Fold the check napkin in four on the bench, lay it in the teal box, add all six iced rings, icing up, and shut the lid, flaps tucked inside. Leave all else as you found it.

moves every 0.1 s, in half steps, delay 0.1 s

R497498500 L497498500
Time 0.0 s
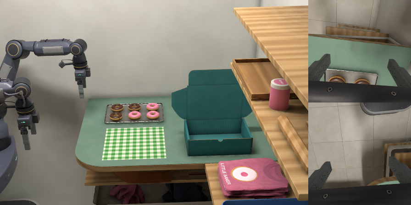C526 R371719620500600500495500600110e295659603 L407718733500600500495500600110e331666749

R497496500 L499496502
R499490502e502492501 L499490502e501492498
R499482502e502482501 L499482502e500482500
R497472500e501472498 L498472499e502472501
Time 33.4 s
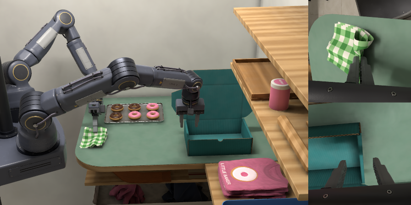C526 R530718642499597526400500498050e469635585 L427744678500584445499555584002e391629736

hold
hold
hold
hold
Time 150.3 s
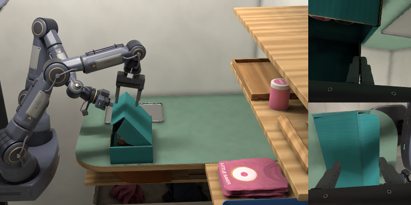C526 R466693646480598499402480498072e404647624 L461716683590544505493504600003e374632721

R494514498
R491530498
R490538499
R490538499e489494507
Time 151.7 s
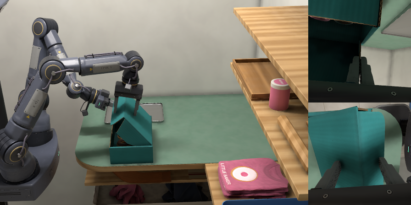C526 R464704646480598499402480498072e401645624 L461716683590544505493504600003e374632720

hold
hold
L494496500
L474488499
L452476501
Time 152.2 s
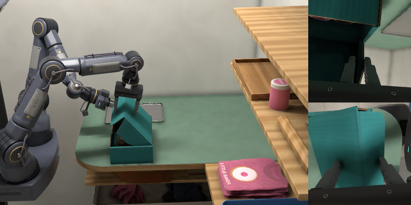C526 R464704646480598499402480498072e401645624 L461716683590544505493504600017e374632720

L435468518
L431466538499498502500
L449470554499498510500
L469474558500500518500
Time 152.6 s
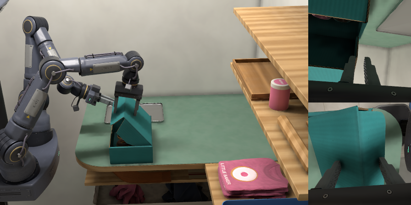C526 R464704646480598499402480498072e401645624 L449710687590544505492504600017e359632729

L483476557501500527500
L490476546500500531500
L492476540500500534500
L492478535498500533500
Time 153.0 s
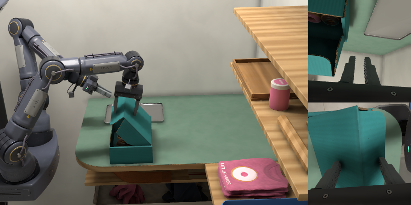C526 R464704646480598499402480498072e401645624 L445705699581558505491503600017e341637737

L492484522499500523500
L494492510500502513500
hold
L497498500
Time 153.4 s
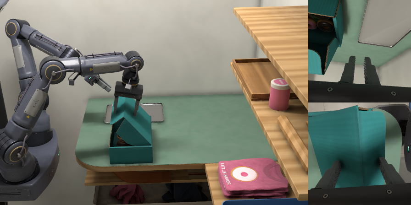C526 R464704646480598499402480498072e401645624 L444702704570571504491502600017e338638739

hold
L498498499
hold
hold
L500500500
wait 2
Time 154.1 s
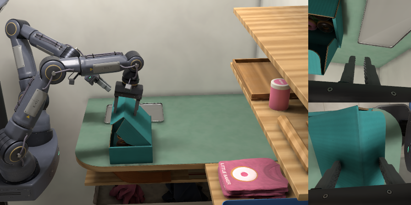C526 R464704646480598499402480498072e401645624 L444702704570572504492502600017e338638739

L497498500
hold
hold
R497502497501500496490
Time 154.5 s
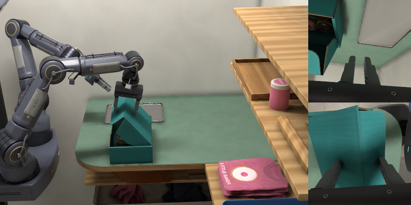C526 R464704646480598499402480498072e401645624 L444702705570572504492502600017e338638739

R496508499500500487490
R494514498501500477484
R493518499502500470500
R493518499502500467500
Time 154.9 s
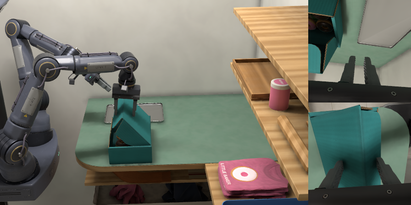C526 R464706646492600500400492498057e396641623 L444702705570572504492502600017e338638739

R493520499500500466500
R490524499500500463500
R484530497500500463500
R481534497502500467500
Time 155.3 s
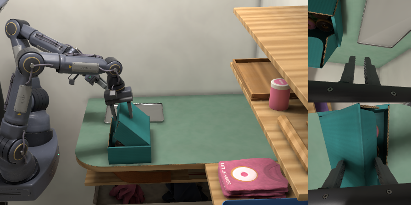C526 R462711646517598500402517498057e383634619 L444702705570572504492502600017e338638739

R481532497500500472500e451486495
R486522498501500480500
R491512498501500490500
R496504499
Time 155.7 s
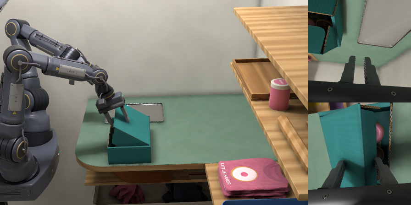C526 R459716646535594501406535498057e373631617 L444702705570572504492502600017e338638739

hold
hold
R496510499499500492500
R491520498500500484500
R486530498501500483500
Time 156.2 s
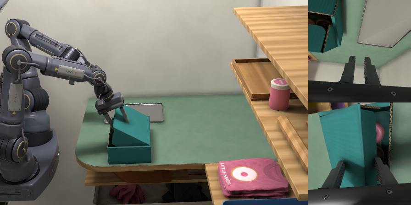C526 R459717646538593501408538498057e371631617 L444702705570572504492502600017e338638739

R483532499500500487500
R481528497499500507500
R480520499500500528500
R481516497499500538500
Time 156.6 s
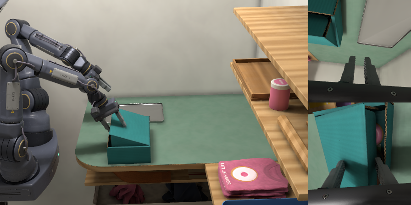C526 R456723646544590501410544498057e368631619 L444702705570572504492502600017e338638739

R483514499499500541500
R486514498498500543500
R488514498498500543500
R493516499499500538500e556524521
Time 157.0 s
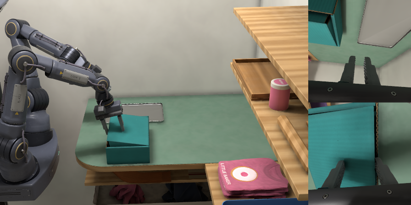C526 R453726646518598500402518498057e378633618 L444702705570572504492502600017e338638739

R494516500500500534500e553526521
R496514499499498526500e541520516
R496508499500498513500e523512509
R496502499500500506500
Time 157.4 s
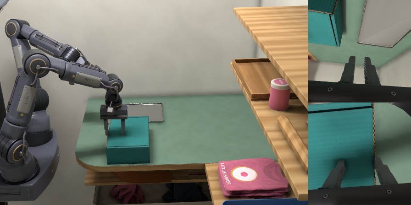C526 R452729646496600500400496498056e388637621 L444702705570572504492502600017e338638739

hold
hold
hold
R493482489499500502524 L499492502500500500540
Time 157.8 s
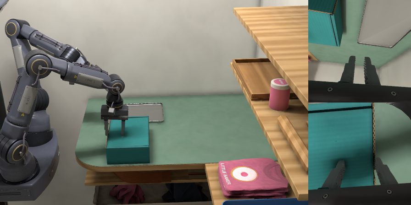C526 R452729646494600500400494498056e389637622 L444702705570572504492502600017e338638739

R487460478 L498482506500500500540
R480436468 L498470512500500500540
R475422461 L497464516502500501540
R475418458 L497464516500500500540
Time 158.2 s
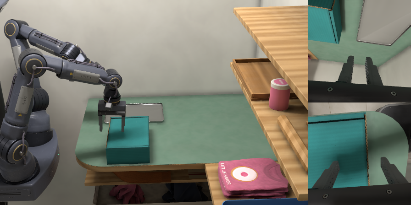C526 R449719641493600499400493498080e385635617 L444698707569572504492502600029e336639740

R477422459 L497470513500498500540
R482442469 L499478510500498500530
R488462480e482494484 L499486504
R494482492e491498498
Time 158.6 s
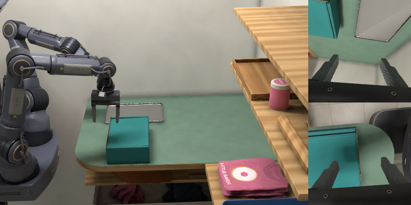C526 R445705634493600500400493498080e378631608 L444692709569572505491503600081e334640741

R497492497e496498502
R498498499
hold
hold
